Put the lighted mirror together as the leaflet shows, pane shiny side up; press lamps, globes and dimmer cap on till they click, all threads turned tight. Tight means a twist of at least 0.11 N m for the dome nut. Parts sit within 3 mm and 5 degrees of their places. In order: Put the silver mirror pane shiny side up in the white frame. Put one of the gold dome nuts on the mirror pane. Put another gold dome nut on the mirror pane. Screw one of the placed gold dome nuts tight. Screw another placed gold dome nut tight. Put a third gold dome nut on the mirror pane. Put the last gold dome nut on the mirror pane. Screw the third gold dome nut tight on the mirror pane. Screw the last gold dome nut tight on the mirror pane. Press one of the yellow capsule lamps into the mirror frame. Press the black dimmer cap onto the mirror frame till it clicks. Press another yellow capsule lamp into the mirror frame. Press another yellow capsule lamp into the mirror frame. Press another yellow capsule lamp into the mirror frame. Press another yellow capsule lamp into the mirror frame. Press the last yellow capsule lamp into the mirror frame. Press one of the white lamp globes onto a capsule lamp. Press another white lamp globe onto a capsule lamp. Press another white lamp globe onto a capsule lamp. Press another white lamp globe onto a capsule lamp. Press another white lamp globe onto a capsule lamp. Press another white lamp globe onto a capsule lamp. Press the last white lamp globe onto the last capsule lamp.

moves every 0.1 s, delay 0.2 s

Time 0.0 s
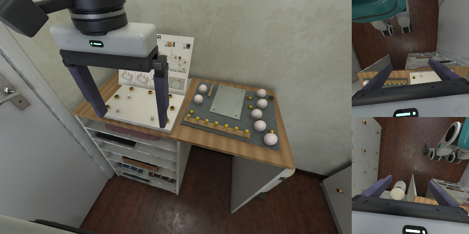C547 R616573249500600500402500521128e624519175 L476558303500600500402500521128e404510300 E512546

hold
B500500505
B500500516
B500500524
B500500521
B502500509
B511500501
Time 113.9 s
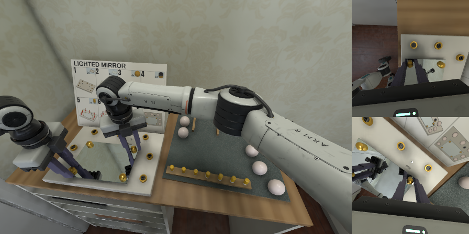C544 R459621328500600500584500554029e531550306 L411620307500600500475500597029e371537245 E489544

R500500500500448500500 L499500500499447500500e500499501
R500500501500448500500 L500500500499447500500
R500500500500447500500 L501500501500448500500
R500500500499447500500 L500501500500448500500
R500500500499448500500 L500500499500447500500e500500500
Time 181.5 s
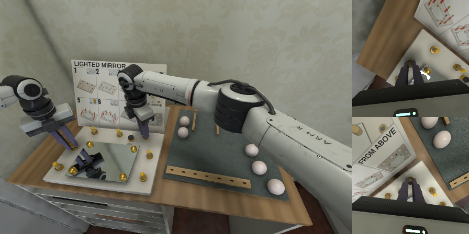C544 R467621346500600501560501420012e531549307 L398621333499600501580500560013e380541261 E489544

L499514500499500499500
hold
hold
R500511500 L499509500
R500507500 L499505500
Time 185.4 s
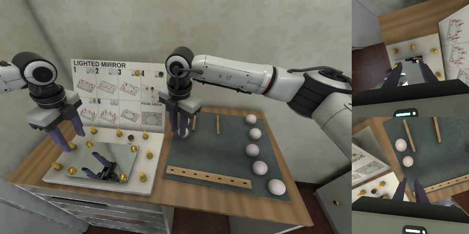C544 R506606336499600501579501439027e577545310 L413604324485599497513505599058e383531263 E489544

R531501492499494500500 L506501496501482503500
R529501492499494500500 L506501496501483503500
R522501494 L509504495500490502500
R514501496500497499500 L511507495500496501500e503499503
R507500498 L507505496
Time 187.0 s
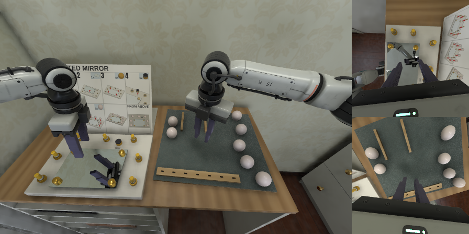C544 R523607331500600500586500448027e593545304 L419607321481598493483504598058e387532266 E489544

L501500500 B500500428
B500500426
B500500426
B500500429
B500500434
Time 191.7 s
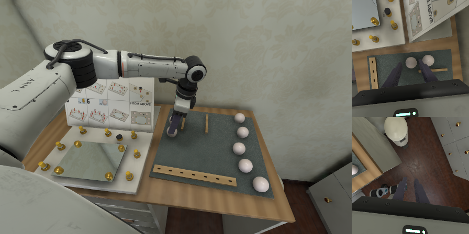C544 R617608251500600500569500428027e626539176 L495615353474597503511500599058e442536328 E526544

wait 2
L500509501499500500500
L500517502
L500520501e504506500
L500517500
L500509500
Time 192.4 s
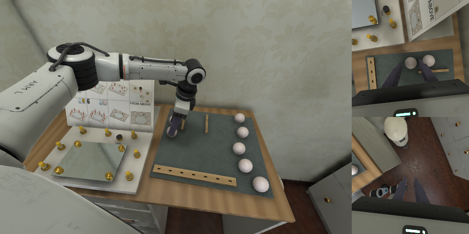C544 R617608251500600500569500428027e626539176 L495620353474597502511501599058e444539328 E526544

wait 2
L500500499500500500460
L500500500500500500460
L500500500500500500460
hold
L500500500500500500460
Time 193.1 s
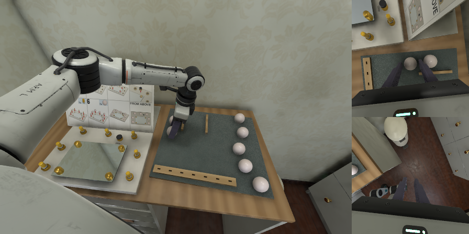C544 R617609251500600500569500428027e626539176 L495623354474597503511500599058e444540328 E526544

L500500500500500500490
L500500500500500500490
L500500500500500500490
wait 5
L500489500
L500476499
L500463499
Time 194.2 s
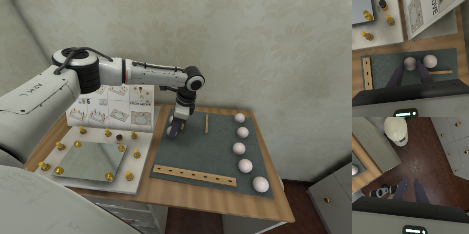C544 R617609251500600500569500428027e626539176 L495623353474597503511500599043e444539328 E526544

L497457497
L491464487499496500500
L484476477499492500500e480487498
L477487468500490501500e472490496
L472495461499488501500e468495495
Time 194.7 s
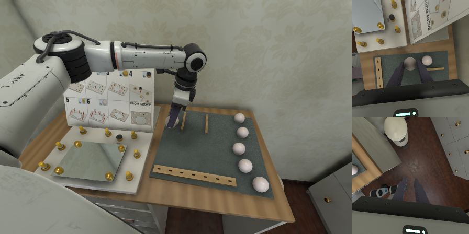C544 R617609251500600500569500428027e626539176 L493604349475597502507500600043e436530327 E526544

L470498458499487501500
L470497457499487500500
L471498457499487500500
L471498457499487500500
L470498457499487501500
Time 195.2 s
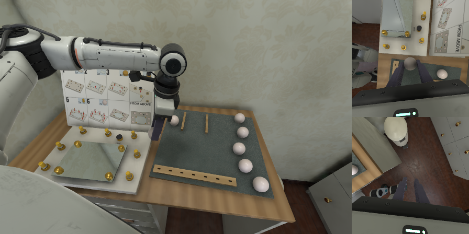C544 R617608251500600500569500428027e626539176 L477601328475597497485499599043e418529323 E526544

L471499458498487501500e470498486
L476504465498488501500e477501488
L482511473499491500500e482506490
L489518483499495500500
L494520491
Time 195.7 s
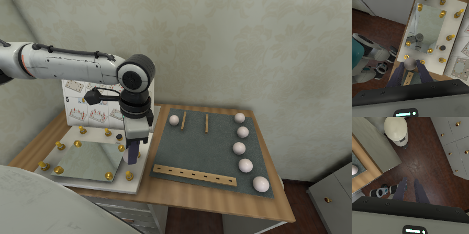C544 R617608251500600500569500428027e626539176 L463601306476597491463500593043e403531316 E526544

L498513496
L500505499
hold
hold
hold
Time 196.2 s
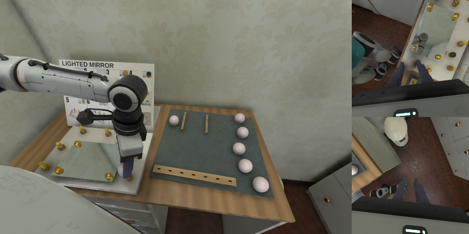C544 R617609251500600500569500428027e626539176 L460608303477597489460501592043e402533316 E526544

L500505500
L500512501500500501500
L500517501
L501518500501500500500
L500517500
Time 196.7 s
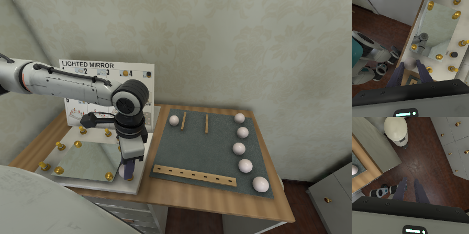C544 R617608251500600500569500428027e626539176 L460613303476596489460500592043e403535316 E526544

L500516500
L500513500
L500509500
L500508500
hold
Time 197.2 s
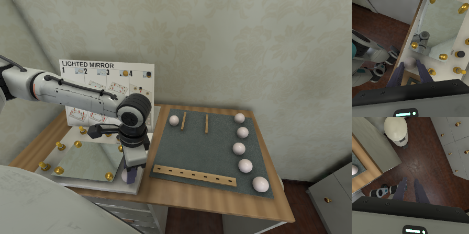C544 R617609251500600500569500428027e626539177 L461619303476596490460500592043e404538317 E526544

hold
L500503500
L500498500
L500497500
hold
hold
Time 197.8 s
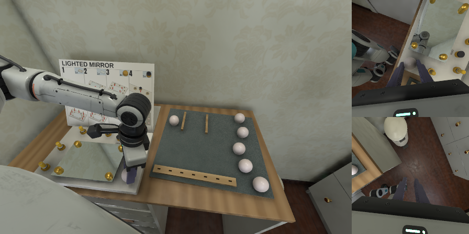C544 R617608251500600500569500428027e626539176 L461618303476597490460500592043e404538317 E526544

hold
L500489500
L500479501
L501472503
L501470506e500485499
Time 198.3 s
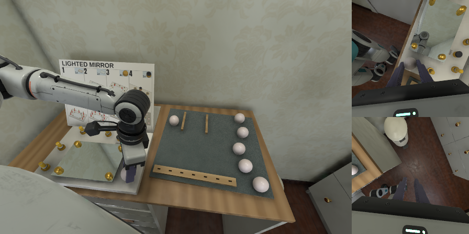C544 R617608251500600500569500428027e626539176 L461615303476597490460500592043e403537316 E526544

L502479518
L503490531
L504498539
L504502540500499500500
L503507529
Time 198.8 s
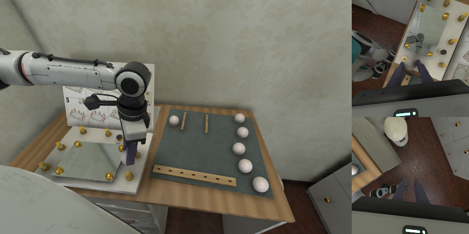C544 R617609251500600500569500428027e626539176 L462604313476597489460500592043e403532316 E526544

L502512516
L500509506
L500503501
hold
L500500500
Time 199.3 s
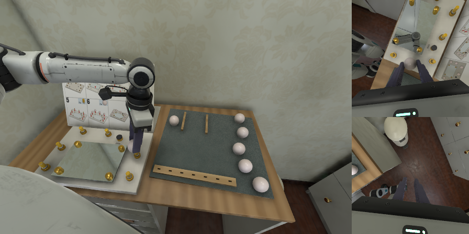C544 R617609251500600500569500428027e626539176 L463608324476597489460500591043e406534318 E526544

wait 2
L500506500
L500513500
L500518500
L500519500
L500518499e503504501
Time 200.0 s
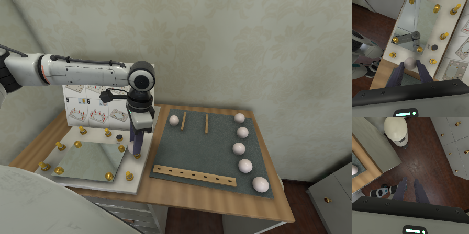C544 R617609251500600500569500428027e626539176 L463612324476596489459500591043e406536318 E526544

L500516500e502502501
L500512500
L500510500
hold
hold
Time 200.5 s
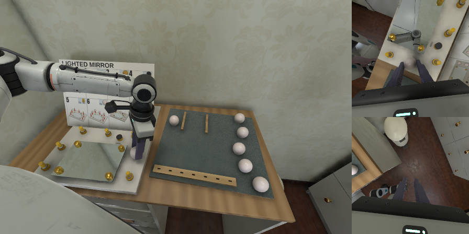C544 R617608251500600500569500428027e626539176 L463619324476596489459500591043e407537319 E526544

hold
hold
L500503500
L500498500
L500497500
hold
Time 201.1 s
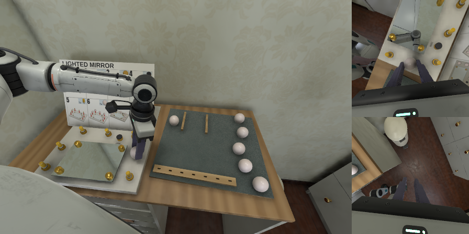C544 R617608251500600500569500428027e626539176 L463619324476596489460500591043e407537319 E526544

hold
hold
L500489500
L500477500
L499470503
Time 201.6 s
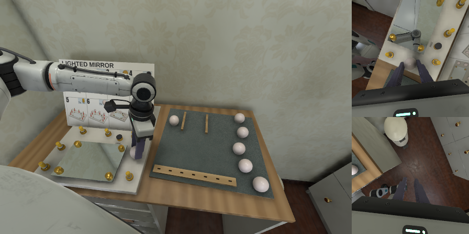C544 R617608251500600500569500428027e626539176 L463618324476597489459500591043e406536318 E526544

L497470508500501500500
L492481522500505500500
L488492535500509501500
L486499541500511501500
L487502541501511500500e502498501
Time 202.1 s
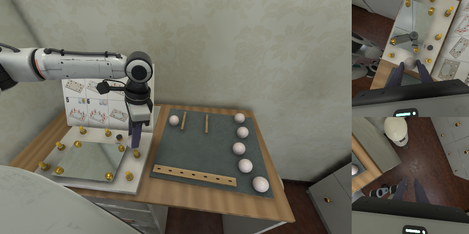C544 R617608251500600500569500428027e626539176 L460605331476597491464500593043e405532317 E526544

L490507530501507500500e502499501
L495511517e504501502
L498509507
hold
L500500500
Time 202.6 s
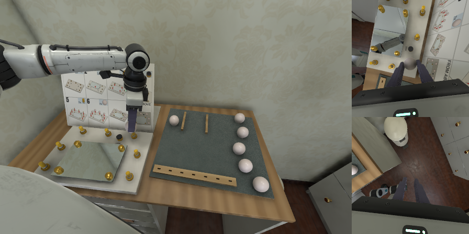C544 R617608251500600500569500428027e626539176 L455607347475597493476501597043e406532318 E526544

hold
hold
L500507500
L501514500
L500519500
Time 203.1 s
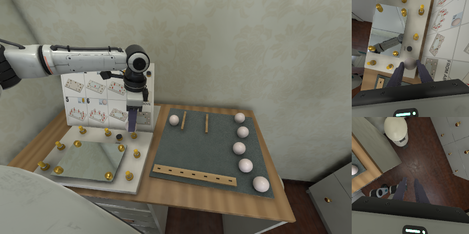C544 R617608251500600500569500428027e626539176 L455608347475597494476500597043e406532318 E526544

L500520500
L500518500500501500500
L501516500
L500513500
L500510501
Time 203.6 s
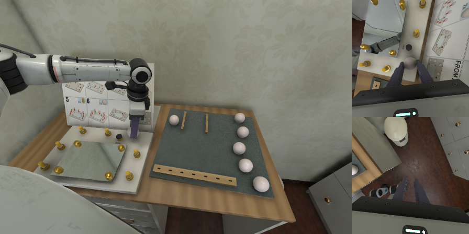C544 R617608251500600500569500428027e626539176 L455618347474596494477500597044e407536319 E526544

L500511501
hold
hold
L500508501
L500505501
L500501501
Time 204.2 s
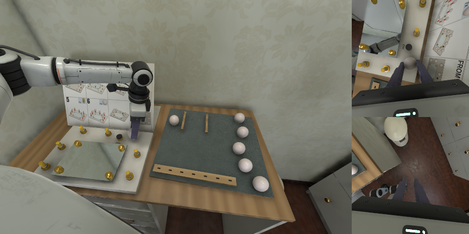C544 R617608251500600500569500428027e626539177 L455619347474596494477500597043e408537320 E526544

L500498501
hold
hold
hold
L501499500
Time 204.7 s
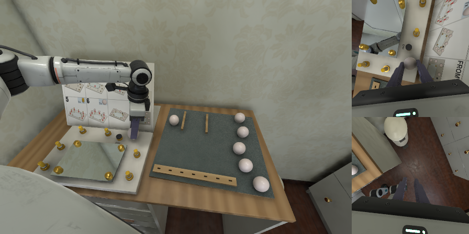C544 R617608251500600500569500428027e626539176 L455618347475597494477500597044e407536319 E526544

L501497500
L500490500
L500481500
L499473501
L495471500
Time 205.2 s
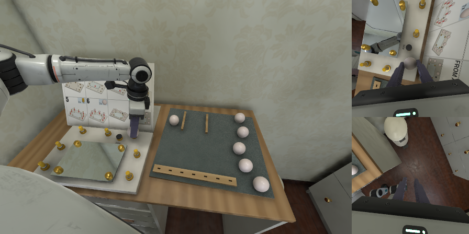C544 R617608251500600500569500428027e626539176 L455613347475597494477500597044e406535318 E526544

L484479501500502500500e489491493
L472489503500505500500e481495488
L463496504499507500500e475499483
L457500505500508501500
L458501505500508501500
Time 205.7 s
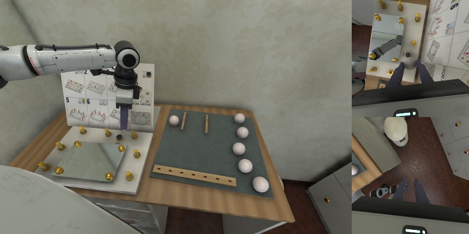C544 R617609251500600500569500428027e626539176 L444605348475597496484500599043e397532312 E526544

L462502504500508501500
L474507503
L486511502
L494508501
hold
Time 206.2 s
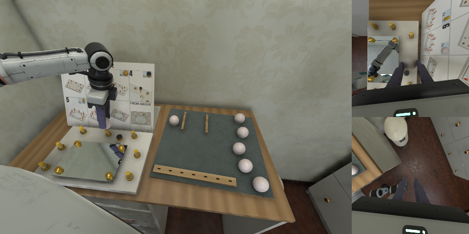C544 R617608251500600500569500428027e627539176 L427607350474596498494500600043e387535304 E526544

hold
hold
hold
L500507500500500499500
L499514499
L499518499
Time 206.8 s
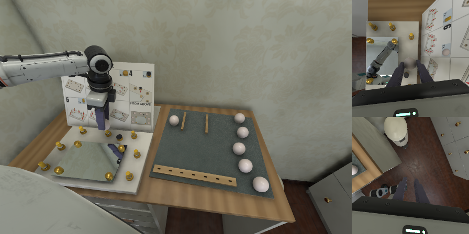C544 R617608251500600500569500428027e626539176 L427608350474596498494500600043e387535304 E526544

L500519500
L501518500
L500517500
L500514500
L500511500
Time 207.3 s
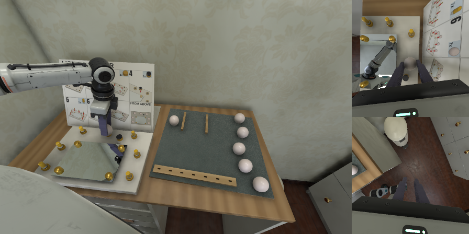C544 R617608251500600500569500428027e626539176 L427617350474597498494500600043e388537304 E526544

hold
hold
hold
L499508500
L500505500
L500501500
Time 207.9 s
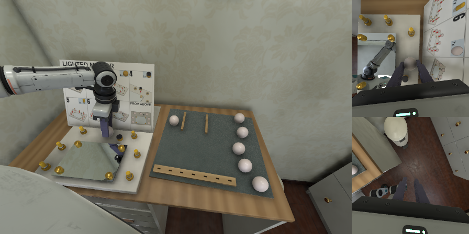C544 R617609251500600500569500428027e626540177 L427619350473596498494500600044e388537305 E526544

L500498500
L500497500
hold
hold
hold
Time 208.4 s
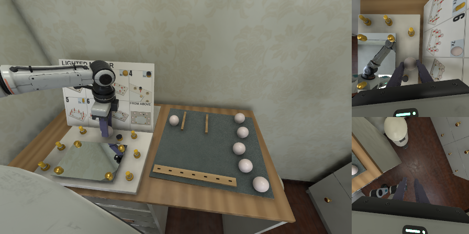C544 R617608251500600500569500428027e626539176 L427618350474597498494500600044e387537304 E526544

L500491500
L500480500
L498472500
L495470500
L485479501
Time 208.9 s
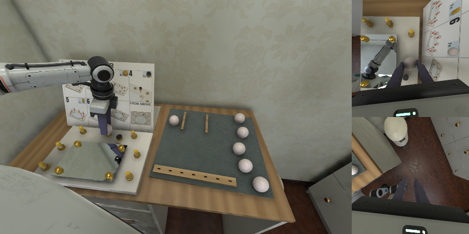C544 R617608251500600500569500428027e626539176 L427614350475597499494500600044e387536303 E526544

L473489503
L462496504
L457500505
L458501505
L462502505
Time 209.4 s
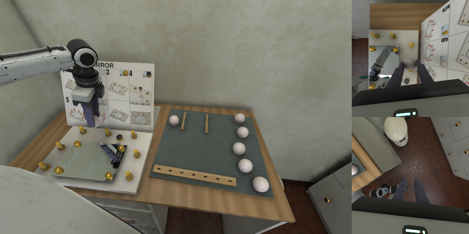C544 R617608251500600500569500428027e626539176 L413604351475597498494500600044e380536295 E526544

L473508503
L486512501
L494508501
hold
hold
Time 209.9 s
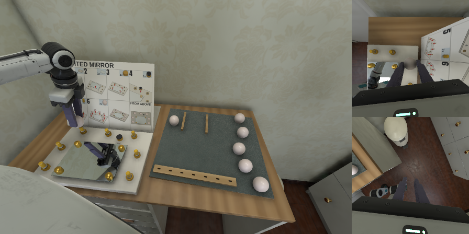C544 R617608251500600500569500428027e626539176 L398608353474597498494500600044e377537290 E526544

hold
hold
L501507500
L502514500
L501518500
L500519500
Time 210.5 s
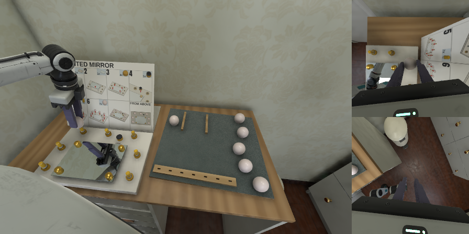C544 R617608251500600500569500428027e626539176 L398610353474597498494500600044e377537290 E526544

L500518500
L500516500
L500513500
L500510500
L500511500
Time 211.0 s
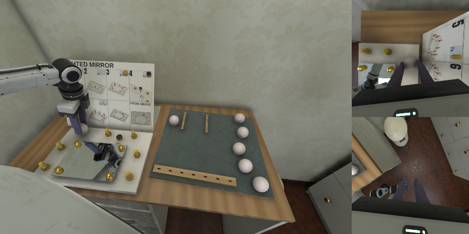C544 R617608251500600500569500428027e626539176 L398619353474597498494500600044e378538292 E526544

hold
hold
L500508500
L500504500
L500501500
L500498500
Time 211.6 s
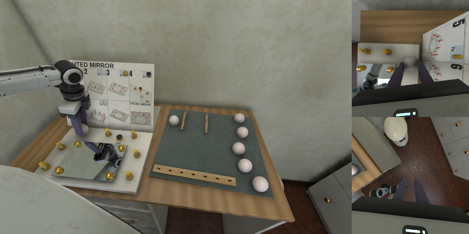C544 R617609251500600500569500428027e626539177 L398619354473596498494500600044e378538292 E526544

L500497500
hold
hold
hold
L500489500
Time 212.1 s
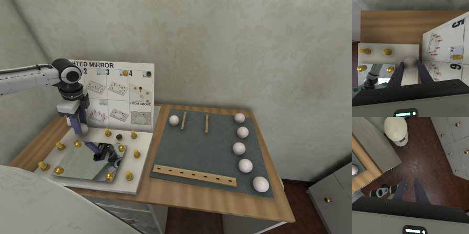C544 R617608251500600500569500428027e626539176 L398618353474597498494500600044e377538291 E526544

L500477500
L499470497
L496470492500501500500
L488480480499505500500
L480492469499509500500
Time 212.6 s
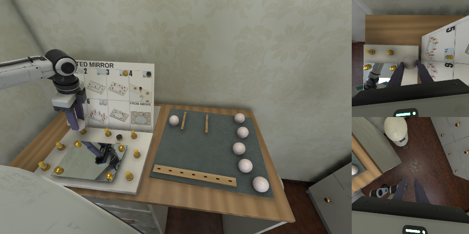C544 R617608251500600500569500428027e626539176 L398608352475597499494500600044e375537288 E526544

L477499463500510500500
L478502463500510500500e486507454
L484507473e491505467
L492512485499502500500e496501483
L497509494
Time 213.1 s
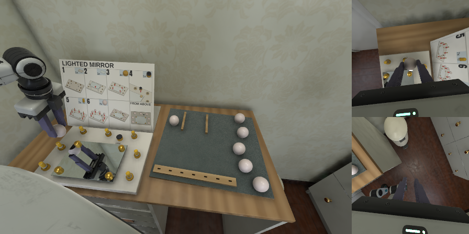C544 R617608251500600500569500428027e626539176 L387605335475597503510499599044e367540266 E526544

L499503499
hold
hold
hold
L500507500
L500513500500500501500
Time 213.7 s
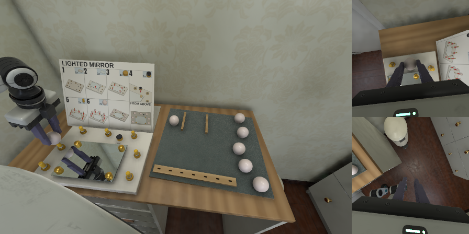C544 R617608251500600500569500428027e626539176 L386608333475597503511500599044e367539265 E526544

L500517500
L500518500
L499518500
L500516500
L500512500
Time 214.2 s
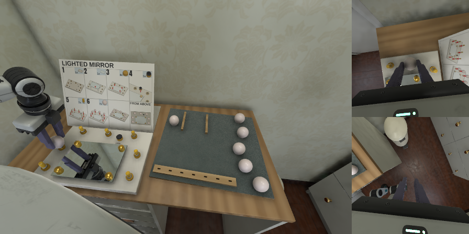C544 R617608251500600500569500428027e626539176 L386616332474596502511501599044e367538266 E526544

L500509500
L500509500
hold
hold
L500503500
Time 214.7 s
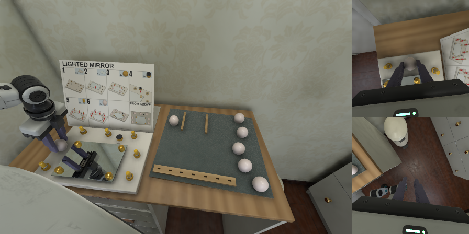C544 R617609251500600500569500428027e626539177 L385619333473596503511500599044e367538268 E526544

L500499500
L500497500
hold
hold
L500497500500501500514
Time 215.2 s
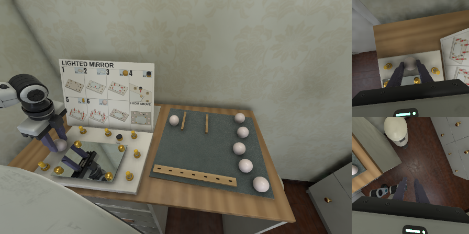C544 R617608251500600500569500428027e627539176 L386619332474597503511500599044e367538266 E526544

hold
hold
hold
hold
hold
L500488500e500504498
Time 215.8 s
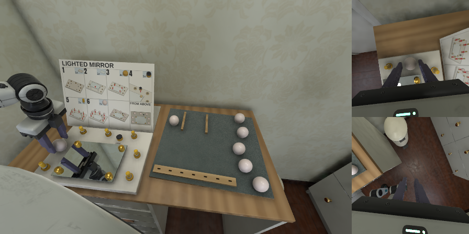C544 R617608251500600500569500428027e626539176 L386618332474597503512500599058e367538266 E526544

L502476500
L511471500
L522473501
L537483502
L548494502
